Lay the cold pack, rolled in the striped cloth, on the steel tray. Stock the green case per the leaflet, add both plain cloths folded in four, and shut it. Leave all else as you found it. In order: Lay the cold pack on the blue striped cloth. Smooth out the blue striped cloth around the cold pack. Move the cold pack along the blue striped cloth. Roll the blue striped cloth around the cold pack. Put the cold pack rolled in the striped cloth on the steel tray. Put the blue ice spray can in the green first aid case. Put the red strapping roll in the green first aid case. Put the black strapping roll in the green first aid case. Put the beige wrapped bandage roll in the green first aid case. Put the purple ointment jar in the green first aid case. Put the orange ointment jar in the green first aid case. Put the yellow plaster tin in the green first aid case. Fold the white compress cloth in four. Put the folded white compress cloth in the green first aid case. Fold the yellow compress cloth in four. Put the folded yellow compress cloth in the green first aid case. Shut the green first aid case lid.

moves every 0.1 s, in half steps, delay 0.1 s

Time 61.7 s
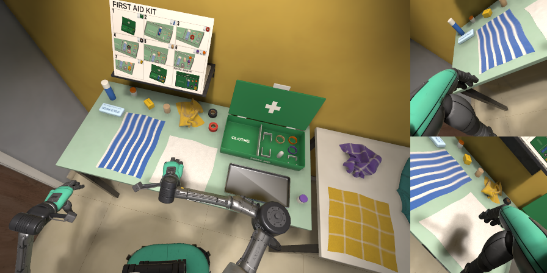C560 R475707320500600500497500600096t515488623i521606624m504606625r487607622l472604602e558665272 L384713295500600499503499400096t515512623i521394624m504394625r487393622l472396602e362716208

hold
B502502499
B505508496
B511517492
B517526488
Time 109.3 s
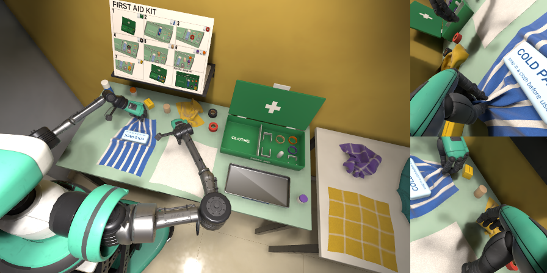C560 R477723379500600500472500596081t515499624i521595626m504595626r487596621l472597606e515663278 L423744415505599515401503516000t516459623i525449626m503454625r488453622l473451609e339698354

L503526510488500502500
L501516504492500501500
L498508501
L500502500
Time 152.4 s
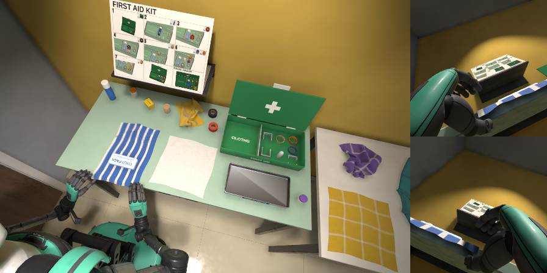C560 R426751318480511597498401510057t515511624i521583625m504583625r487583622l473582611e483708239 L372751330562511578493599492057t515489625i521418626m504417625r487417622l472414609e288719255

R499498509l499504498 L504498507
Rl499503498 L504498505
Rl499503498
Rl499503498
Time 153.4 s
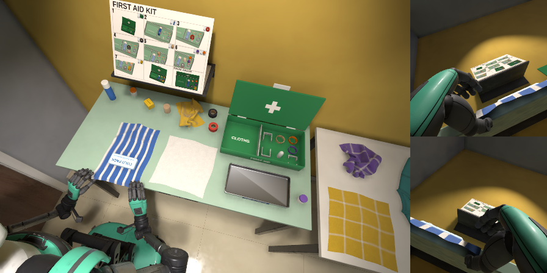C560 R426751320480511597498401511051t516513625i521579625m504578625r487579622l473583611e483708240 L373751332562510578494599492049t515486625i521422626m504421625r487421622l473418609e289719256

Ri500495500m500495500r500494500l499503498 Lt500496500i500505500m500505500r500505500l500504500
Rt499505500i500495500m500495500r500494500l499506498 Lt500496500i500506500m500505500r500505500l500504500
Ri500495500m500495500r500494499l499508498 Lt500501500i500506500m500505500r500505500l500504500
Rt499505500i500495500m500495500r500494500 Li500506500m500505500r500505500l500504500
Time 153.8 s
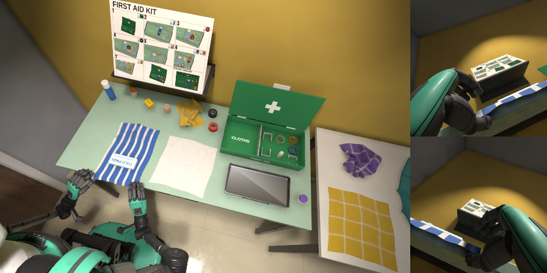C560 R426750320480511597498401511042t516516625i521573625m504573625r488572622l473583611e483708240 L373751332562511578494599491041t515484625i521428626m504427625r487427622l473423609e289719256

Rt499501500i500495500m500495500r500494500 Li500506500m500505500r500505500l500504500
Ri500495500m500495500r500495500l500502499 Li500506500m500505500r500505500l500504500
Ri500495500m500495500r500494500 Li500506500m500505500r500505500l500505500
Ri500495500m500495500r500494500 Li500506500m500505500r500505500l500505500
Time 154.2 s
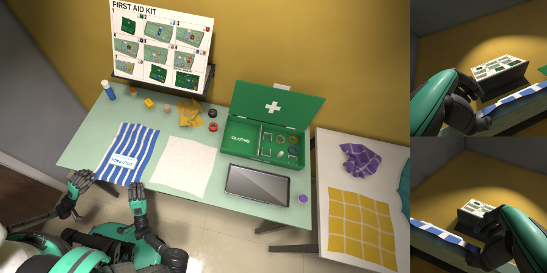C560 R426750320480511597498401511036t516515625i521567625m504566625r488565622l472589609e483708240 L373751332562510578494599492035t515485625i521436626m504433625r487433622l473428609e289719256

Ri500495500m500495500r500495500 Li500506500m500505500r500505500l500505500
Ri500494500m500495500r500494500 Li500506500m500505500r500505500l500505500
Ri500494500m500495500r500494500 Li500506500m500505500r500505500l500505500
Ri500494500m500495500r500494500 Li500506500m500505500r500505500l500505500
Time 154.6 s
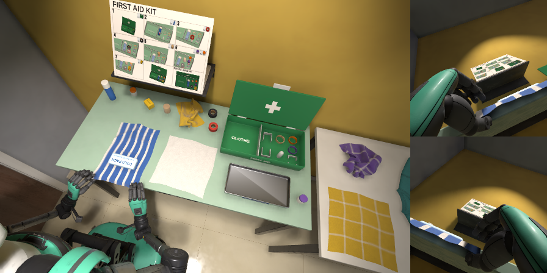C560 R426750320480511597498401511031t516515625i521561626m504561625r488559622l473586610e483708240 L373751332562510578494599492030t515485625i521442626m504438625r487439622l473433609e289719256

Ri500494500m500495500r500494500 Li500506500m500505500r500505500l500505500
Ri500494500m500495500 Lm500505500r500505500l500505500
Ri500494500m500495500 Lm500505500r500505500l500506500
Rt499506499i500498499m500499500l500504499 Lm500505500r500504500l500506500
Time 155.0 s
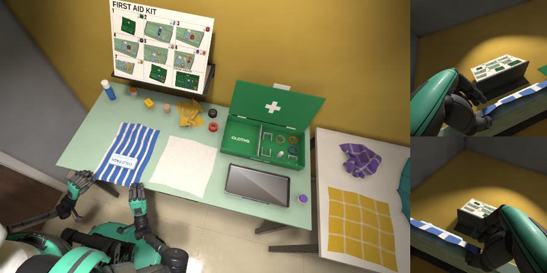C560 R426750320480511597498401511023t516515625i521553626m504554625r488552622l472586610e483708240 L373751332562510578494599492023t516485625i521449626m504445625r487445622l473440609e289719256

Rt500516498i500494498m500498499 Lt500485498i500505498m500502499r500503500l500506500
Rt501527494i499490495m500496497r500495500l500503499 Lt499491500i500500499m500502500l500503500
Rt502537489i499485493m500493496l501500500 Lt500494500i500501500m500503500r500502500l500504500
Li500501500m500504500r500504500l500505500
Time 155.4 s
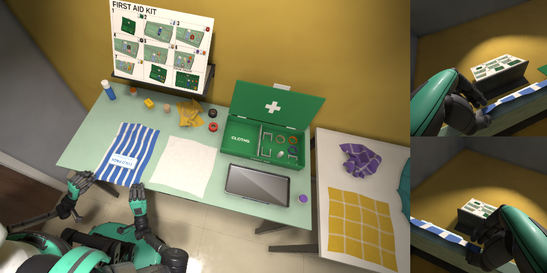C560 R426751320480512597498401511013t516519625i520544622m504550623r488549622l472590609e483708240 L373751332562511578494599491016t515482625i521452624m504449625r487449622l473447610e289719256

Rt502535489i500493497m501495498l500499500 Lt500487498i499500500m500501499
Rt502535488r501495497 Lt501475495i499506497m501502498
Rt503537488i500497500m501493499 Lt502464490i499510495m501504497
Rm500493498l500499500 Lt503459487i499514494m501507497
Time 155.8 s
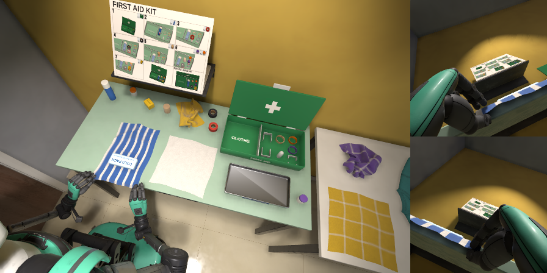C560 R426752320480512597498401512006t516520625i520535618m505548623r488547622l472588609e483708240 L373751332562511578493599491013t515481625i520453624m504452624r487453622l473451610e289719256

Rt503538487i499497498l500498501 Lt503460486r501504498
Rt503540486m500491497 Lt503460485m500509496
Lt503458485i499504497m500510496
Ri500499500l500501500 Lm500510496
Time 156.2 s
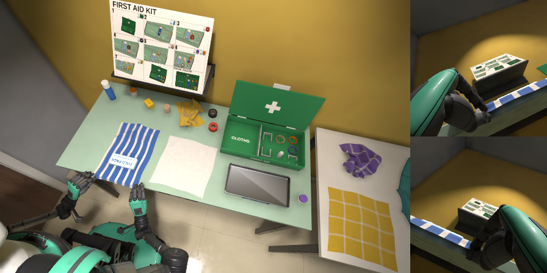C560 R426751320480512597498401511004t516520625i519533617m505546624r488546621l472587610e483708240 L373752332562511578493599491005t516479625i519465619m504452624r487453622l473451610e289719256

R499492503l500502499 L500492500t503457485
Rt503541486 Li500503499
Rt503542486 Lt504456484
R499492503 L500492500t504455484
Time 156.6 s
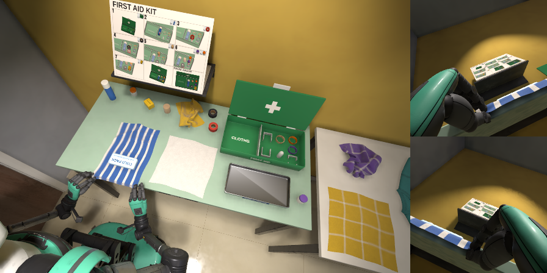C560 R426751320480511597498401511005t516519625i519532618m506546624r488545621l472586610e483708240 L373752332562511578493599491005t515479626i519466619m502453625r488454621l473451610e289719255

Rl500503499
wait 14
R498492501 L499492498
R497492499 L499492496
R499492496 L498492494
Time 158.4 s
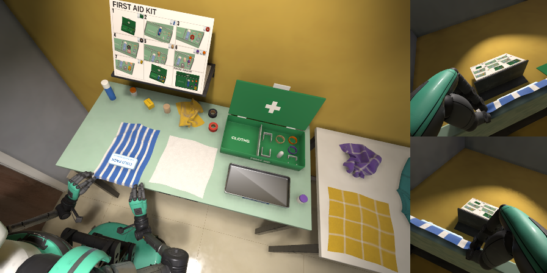C560 R426751320481512597498401511004t516520626i519533618m506546624r488545621l472587610e483708240 L373752332562512578493599491005t515479626i519466619m502453625r488454621l473451610e289719255

R498492492 L498492492
R497494490 L497494490
Re502496506 L496494489
Rt503542485
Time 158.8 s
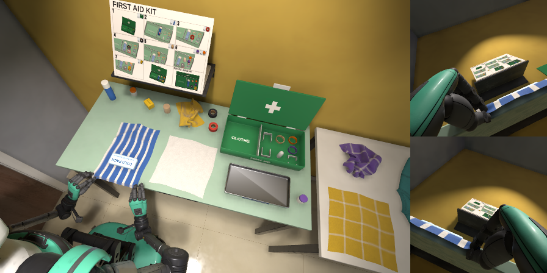C560 R426751320481511597498401511004t516520626i519533618m506546625r488546621l472587610e483708240 L373752332562511578493599491004t515479626i519465619m502453626r488454621l473451610e289719255

hold
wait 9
Rt502536489i500502501m499493497r500498499 Lt503462488i500499500m503507496
Rt501530492i501504502m499495498r500499500l500502499 Lt502467491i500497501m502506497r500502499
Rt501527494i501506503m499496498 Lt501470492i501496502m502505497r500501499
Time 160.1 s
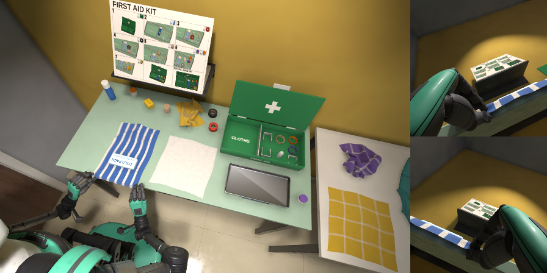C560 R426751320480511597498401511005t516520626i519534618m505546625r488546621l472587610e483708241 L373752332562511578494599491005t515479626i519465619m504453626r488454621l473451610e289719255

R497494490t501525495i501506503m500497499l500503499 L496494489t501473494i501495503m500504498
Rt501523496i501505503r500500499 Lt501475494
Rt501522496 L496496489t501476495i500497501
R497496490t501521496i500502501m500498499 L496496489t501477495i500498501m500503499
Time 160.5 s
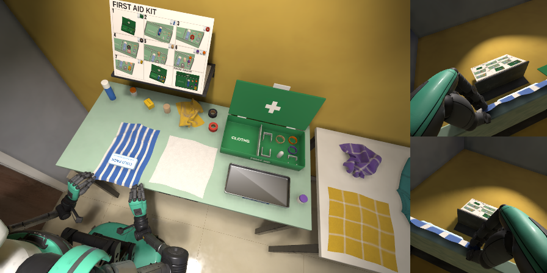C560 R426751320480511597498401511009t515519626i520540622m505546625r488546621l472587610e483708241 L373751331562510578494599491008t515480626i520459622m504453625r487454621l473451610e289719255

Rt501520496r500501500 L496496489m500502499r500500501
R497496490r500501501 L496504489t501486497r500499501
R499500492t501511498 Lt501491498
Rt501505499i500499500
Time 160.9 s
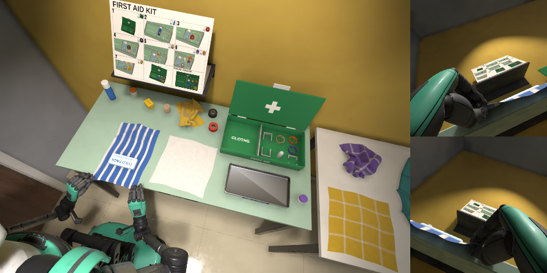C560 R425750318480510598499401510000t515532624i520544623m505545625r488546621l472589609e483708240 L373751329562510578494599492000t514466624i521454624m504455625r487454622l473451610e288719254

Ri500499500 Lt501493498i500503499
hold
hold
hold
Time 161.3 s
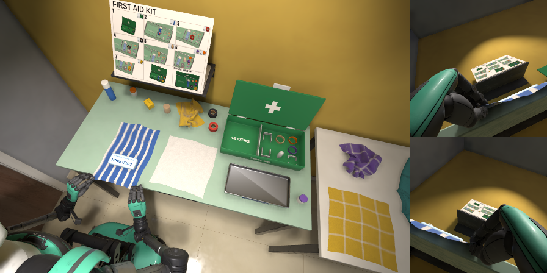C560 R425751318480511597498401510000t515533624i521545624m504545625r488547621l472589609e483708240 L373751330562510578494599492000t514466624i522454624m504455625r487453622l473451610e288719254

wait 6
Rt501509497i500496498m500499499r500499500 Lt502489497i499505498m501502499r500501499
R500498500t502515494i499492496m500497498r500498499 Lt502482494i498508496m501503498r501502499
R501494502497500499500t502518494i499491496m500496498 L498494501499500503500t503479493i498510496m501504498
R501486502493500498500t502517494 L499486503496500506500
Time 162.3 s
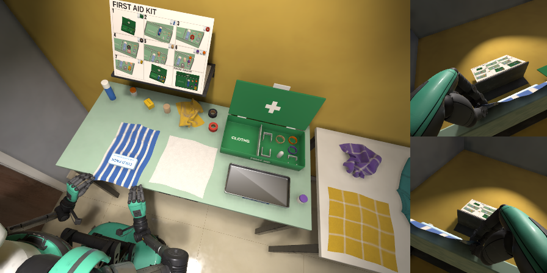C560 R425750318480511597498401511000t515535623i522545624m504545624r488545621l472589609e484707240 L373751330562511578493599491000t514465624i521453624m505454625r488455621l473451610e287718254

R502474506486500496500 L500474506490500509500
R505466509482500495500i496493496 L501464510487500511500
R504464511480500496500i495493497 L502462512483500512500
R504466511480500496500 L502464512483500514500
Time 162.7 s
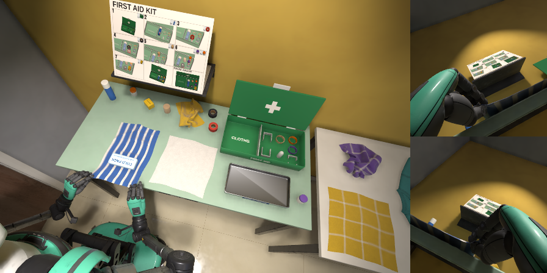C560 R426745320481524595495403523000t515537623i523546624m504544624r488545620l472589609e490701237 L373745332561523576486597482000t515464624i522453624m505454625r488455621l473451610e281714252

R505468515479500494500i497491496 L502468514483500514500
R504470518477500495500 L504470518482500514500
R504472520478500497500 L504472520482500514500
R505474522478498497500 L505474522482500514500e491490490
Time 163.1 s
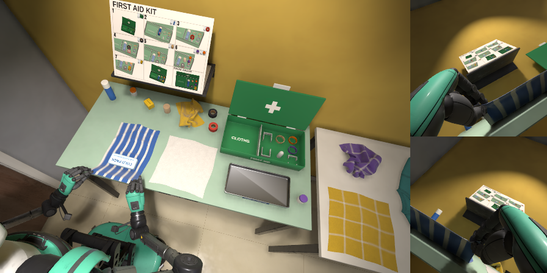C560 R427740323482538591492408537000t514537623i521546624m504544624r488545620l472589609e495695235 L374740335558538572476593471000t515464624i522453625m505454625r488455621l473451610e277711251

R506476523477498495500 L504476524482500516500t502482493
R506478523477500495500 L506478525482500516500
R506480525477500495500 L506482525482498514500
R506484525475500495500 L506484525482498514500
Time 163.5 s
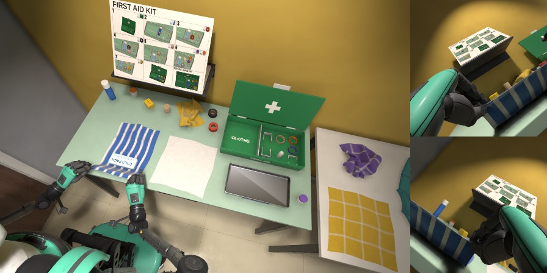C560 R428735329484555582489417554000t514537623i522546624m504545624r488545620l472589609e499687234 L375735340552555565465583457000t515463624i522453625m505454625r488455621l473451610e280712244

R506486523475500495500 L506484525482500514500
R507488523477500495500 L506488523482500514500
R508492525477500495500 L506492523482500516500
R507492527477500495500 L506496525480500517500e604530495
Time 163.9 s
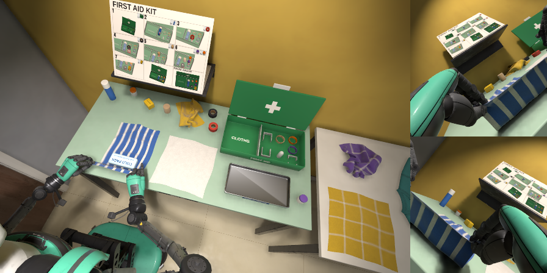C560 R429734333486567572486426566000t514537623i522546624m504545624r488545620l472589609e500683234 L376733344547567558458574448000t515463624i522453625m505453625r488455621l473451610e300720233

R507492527475500495500 L505494528480498515500e566522522
R507492527475500495500 L505494528480498515500e542518537
R507492527477500495500 L506494525482500514500e526516548
R508494525477500493500 L508494525482500516500m500506497e514514556
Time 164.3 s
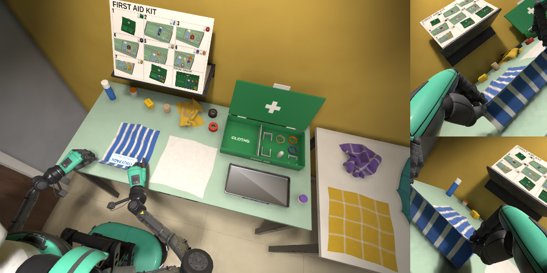C560 R430733339488581558484441579000t514537623i522546624m504545625r488545620l472589609e501679239 L378733350538581546449559437000t515463624i523452625m505453626r488455621l473451610e317726238

R509496527477500493500 L509494527482500516500e504512564
R509498527477500493500 L507494527482500514500e496508571
R509498527475500495500 L507496527480500515500e489504575
R509498527475502495500 L507496527482500516500e484500579
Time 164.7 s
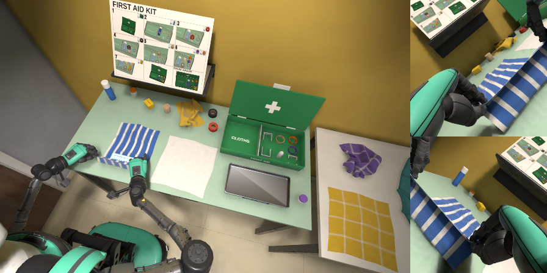C560 R432732344491590543482456588000t514537623i522546624m504545625r488545620l472589609e501675246 L380732355528590534444544430000t515462624i523452625m505453626r488455621l473451610e318728252

R511500526477502493500 L507498527482500516500e482494580
R510506524477500493500 L506502525482500516500e482490580
R509506527475500494500 L508504525482500516500e482486580
R509508527475502494500 L506506525482500516500e486482578
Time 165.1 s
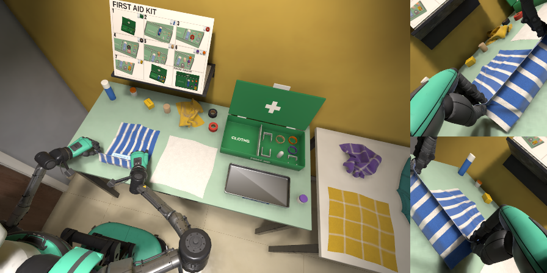C560 R433733348494596527480473594000t514537623i522546624m504545625r488545620l472589609e500671255 L381733360517596521440527425000t515462624i523452625m505453626r488455621l473451610e314727269

R509508527477502493500 L504508526482500516500e500482570
R510510524477500493500 L504508526482500514500
R512512523475500494500 L507510523480500515500
R511512522475500494500 L507510521480500517500
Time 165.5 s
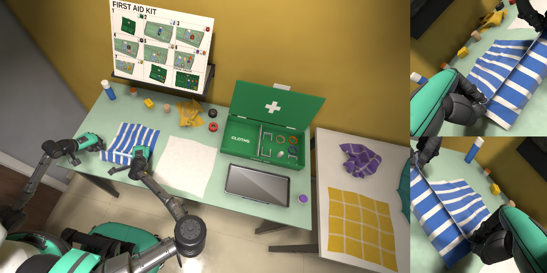C560 R434735353497599510480490597000t514537623i522547624m504545625r488545620l472589609e496667264 L382735364507600507438510422000t515462624i523452625m505453626r488455621l473451610e317723282

R509516522477502493500e476482544 L505514522482502516500
R509520520477502493500 L505518522482502514500e511476551
R510522518477500493500 L504522520482502516500e502472552
R509526516477500493500 L504524518484500516500e506474544
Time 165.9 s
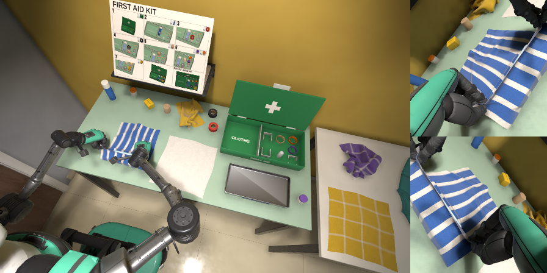C560 R435738356500600495480505598000t514537623i522547624m504545625r488545620l472589609e492665270 L383738367497600495437494422000t515462624i523452625m505453626r488455621l473451610e320720289

R508520512481500494500 L502520512487500511500
R506514506488500496500 L500514506492500507500
L497506505
R508504499
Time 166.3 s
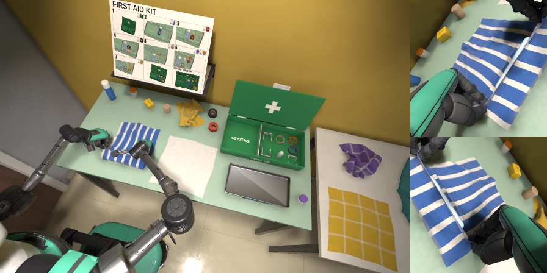C560 R435741358502599484479517596000t514537623i522547624m504545625r488545620l472589609e488665276 L384741369490599486438483423000t515462624i523452625m505453626r488455621l473451610e322716296

R508504499499502496500 L496502501
R506504500
hold
hold
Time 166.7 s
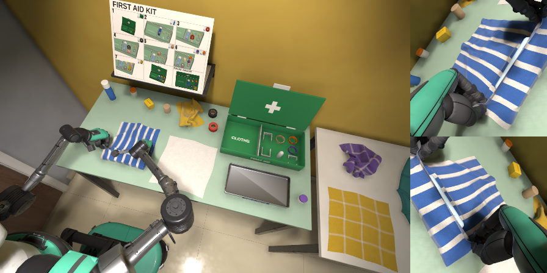C560 R435741358503599483480517596000t514537623i522547624m504545625r488545620l472589609e487665277 L384741369490599487438483423000t515462623i523452625m505453626r488455621l473451610e323716296

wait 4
R505506503495500497500 L501504504497502505500
R504508505492500496500 L504506505494502506500
R500510506490502495500 L504508507492500507500
R500508506490502495500 L504508505492500507500e502484520
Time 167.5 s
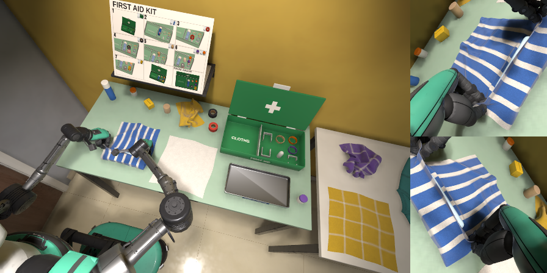C560 R435742359504598480480521596000t514537623i522547624m504545625r488545620l472589609e485665279 L384742370487598483439479424000t515462624i523452625m505453626r488455621l473451610e325714299

R499504504 L503502503
L501500502
R499500498
hold
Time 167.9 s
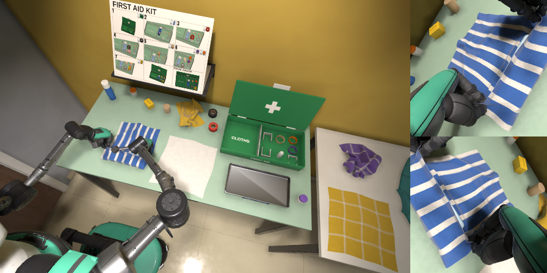C560 R435743359506597476481525595000t514538623i522547624m504545625r488545620l472589609e484665280 L385743370485597481439475425000t515462624i523452625m505453626r488455621l473451610e325713301

hold
Rt502512496i498492496m501498498r500501500l500501500 Lt502485494i497510496m500504497r499498500l499498500
Rt502504499i499502500m500507500r499509501l500493501 Lt501495498i499498500m499495499r499492501l498493501
Rt501493501i500514501m500515501r499521503l501486501 Lt500507500i500488501m500487500r499483502l499484501
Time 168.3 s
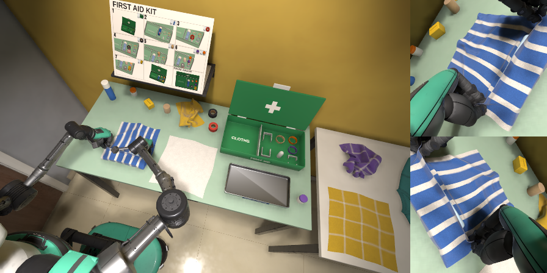C560 R435743359506597476481524595000t514539622i521548625m504547625r488547621l472587610e484665280 L385743370485597481439475425000t515462623i521451625m504452625r488453621l472449610e325713301

Rt501488502i500518501m500518501r498521502l502483499 Lt500512501i500483501m500484500r499478502l500483500
Rt501486502i499518500m500513500r500511500l501489499 Lt500513501i499481499m500489499r500485500l501487499
Rt500493501i500510500m500509500r501504499 Lt500508501i499489499m500490500l501495499
Ri500503500r501503499l499498500 Lt500502500m500494500l501496499
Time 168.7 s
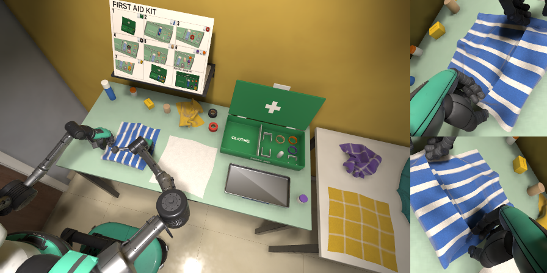C560 R435743359506597476481525595025t515526624i521567625m504565625r487565622l473571609e484665280 L385743370485597481439475425024t515474624i521433625m504436625r487433622l472432610e325713301

Lm500496501r500499500
R500496500r500502500 L500496500l500498500
R501492502 L499492503
R503484503503500501500 L499484504502498499500
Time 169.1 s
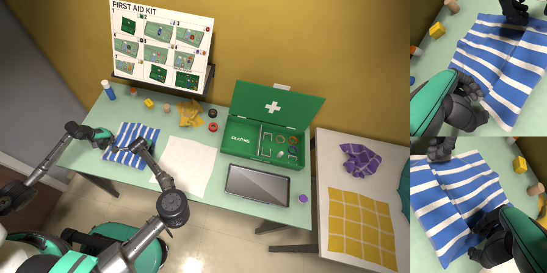C560 R435742359506597476481524595026t515526624i521567626m504567625r487568622l472570609e484665280 L385742371485597481439476425026t515474624i521432625m504432625r487432622l473430609e325712301

R504474507505502503500 L499474509506498498500
R505470509505502503500 L497470511505498496500
R506476506503502501500 L497478509503498497500
R503486503 L499488504
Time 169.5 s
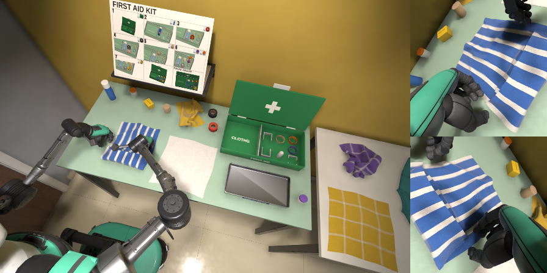C560 R436737361504598479482521596026t515526624i521567626m504567625r487568622l472570609e485664279 L384737373487598484440479423026t515474624i521432625m504432626r487432622l473430609e324712302

R501494502
L500498500
hold
hold
R499500504503500501500t500495500i500505500m500505500r500505500l501505500 L501498504502498499500t500506500i500495500m500494499r500494500l500494500
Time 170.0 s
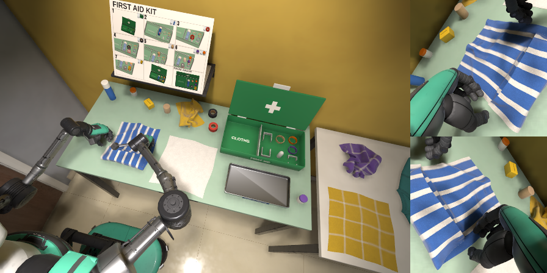C560 R436736361504598479482521596026t515526624i521567626m504567625r487568622l472570609e485663279 L384737373487598484440479423026t515474624i521432625m504432626r487432622l473430609e324711302

R500500513504502501500t500490500i500511500m500511500r500510500l501511500 L504498511t500512500i500489500m500489499r500489500l500489500
R503500522506504500500t500485500i500515500m500514500r500515500l501514500 L509500520503498497500t500516500i500484500m500485500r500485500l501487500e497490511
R504500530507504502500t500483500i500517500m500515500r500516500l500516499 L513500527506496494500t500518500i500483500m500483500r500483500l500486500e491484518
R503500535509504501500t500485500i500515500m500515500r500514500l500513498 L513500532508496493500t500514500i500486500m500486500r500486500l500489499e496486514
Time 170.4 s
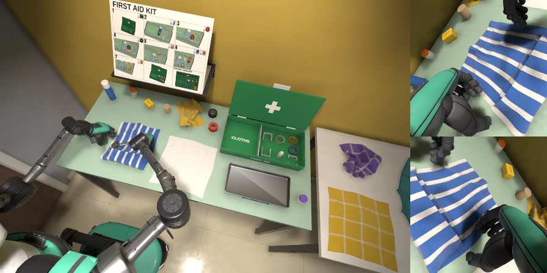C560 R437737365503598482484518597050t515515624i521580626m504579626r487580622l473582610e485664280 L386737376489598485441482421052t515486624i521419625m504420625r487419622l473418610e325710303

R503500535511504501500t500490500r500509500 L513498532507496496500m500491500e506490511
R502500533509504501500r500505500l500504499 L512498530507496496500l500496499
R504500532509504501500 L514498529508494493500
R502498533511504501500 L512498530508494493500l500498499e501490510
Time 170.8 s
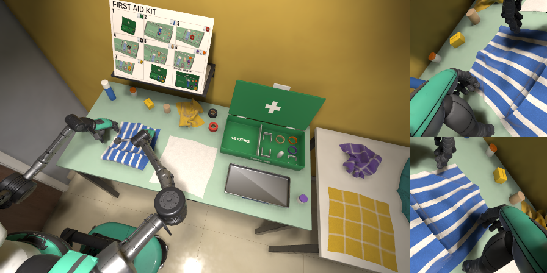C560 R437737373501599489487511598075t515502624i521592626m504592626r487592622l472594608e481665283 L389737384494599491444489418074t515498624i521408625m504408625r487408622l473408608e326708307

R504500530511506501500 L511500528507496496500e494484515
R502502531509504501500 L509502527507498496500e500486513
R502506531506502500500 L511504528507498496500e509490508
R504510530506502500500 L511510528505498496500e511492507
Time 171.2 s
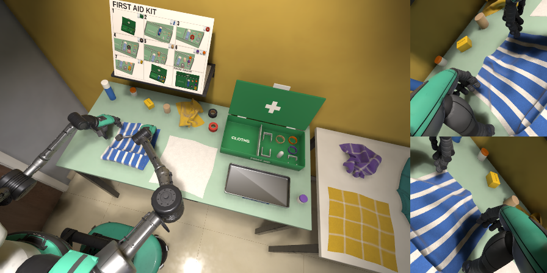C560 R438737380501600495489505599075t515502624i521592626m504592626r487592622l472594608e478667285 L391737390497600496445495417075t515498624i521408625m504408625r487408622l473409609e326704309

R503514528506502500500 L513514525505498496500e506488511
R503518528506502500500 L510516524505496496500e500486513
R501518529507502502500 L508518525505496496500
R503522528506504500500 L510522524505498496500
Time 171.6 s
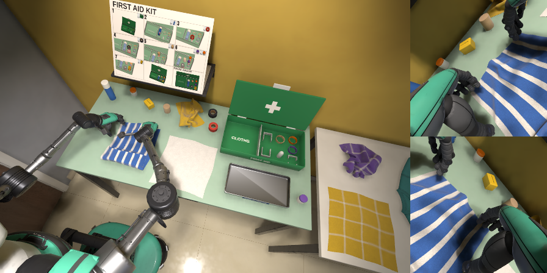C560 R439741387500600499491501600075t515502624i521592626m504592626r487592622l472594608e474670288 L394741396499600499447498415075t515498624i521408625m504408625r487408622l473409609e328702312

R502524527506504500500 L511524522506498498500
R502518520 L506518517
R502512512 L504512511504500499500
hold
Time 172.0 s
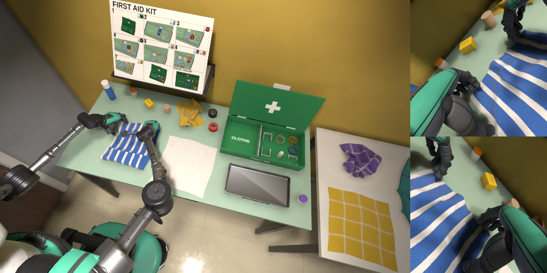C560 R439745391500600502492498600075t515502624i521592626m504592626r487592622l472594608e469673290 L395745400500600501448501415075t515498624i521408625m504408625r487408622l473409609e331701312

hold
hold
hold
R500500500 L500500500
R503506501 L502506499
